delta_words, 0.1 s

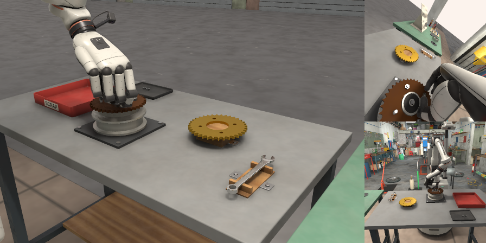R -173 326 871, 2 100 2, 70 0 -71, 8, tips 25 45 155, 25 88 157, 9 61 105, -14 57 94, -30 55 85. Base. Camera 409, -1 39 92, 100 1 0

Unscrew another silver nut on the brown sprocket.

R left 2 down 2 away 1 tipnear 1 cw 27 tipleft 1 close 1t500500500i500500500m500500500r500500500l500500500 B500500500
